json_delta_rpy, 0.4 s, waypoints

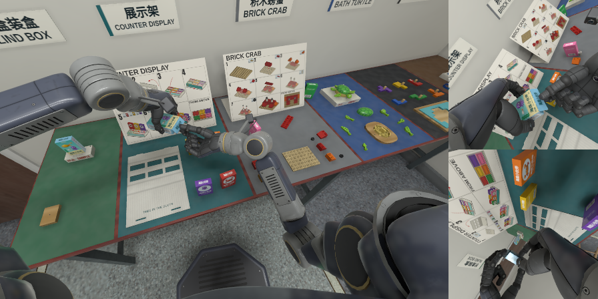R 483 55 228, 44 83 34, 17 29 -94, 0, tips 15 37 125, 16 56 126, 6 43 74, -10 40 66, -22 39 60. L 509 102 242, 7 5 -100, -90 43 -4, 51, tips 15 -13 124, 24 -79 125, 7 -80 125, -10 -43 56, -22 -42 51. Base. Camera 105 -11 614, 59 -10 -81, -16 -99 0

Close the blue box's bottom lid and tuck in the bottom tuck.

{"right": {"position": {"x": 1.7, "y": 3.1, "z": 1.6}, "rotation": {"roll": -2.6, "pitch": 1.5, "yaw": 0.0}, "thumb": {"thumb_x": -0.1, "thumb_y": 0.1, "thumb_z": 0.0}, "index": {"index_x": -0.5, "index_y": 0.2, "index_z": 0.0}, "middle": {"middle_x": 0.0, "middle_y": 0.3, "middle_z": 0.1}, "ring": {"ring_x": -0.1, "ring_y": 0.2, "ring_z": -0.2}, "little": {"little_x": 0.3, "little_y": 0.3, "little_z": -0.2}}, "left": {"position": {"x": 0.4, "y": -0.1, "z": -0.3}, "grip": 0.38, "thumb": {"thumb_x": 1.7, "thumb_y": -16.9, "thumb_z": -2.1}, "index": {"index_x": -0.7, "index_y": 7.8, "index_z": -0.7}, "middle": {"middle_x": -1.0, "middle_y": 8.0, "middle_z": -1.0}, "ring": {"ring_x": -0.3, "ring_y": 0.5, "ring_z": 0.1}, "little": {"little_x": 0.4, "little_y": 0.0, "little_z": 0.0}}}
